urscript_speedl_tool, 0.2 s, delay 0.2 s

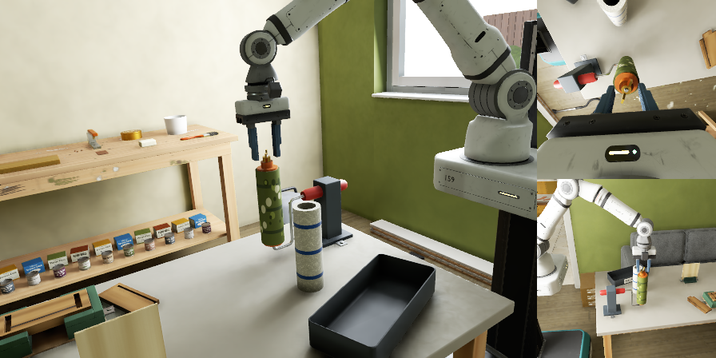R -21 205 873, 0 100 0, -91 0 -41, 42. Base. Camera 467, -2 29 96, 100 8 0

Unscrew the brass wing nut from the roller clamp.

speedl(in_tool([-0.036, 0.099, 0.002, 0.00, 0.00, 0.03]), a=5)
rq_move(158)
set_base([0.000, 0.000, 0.00])
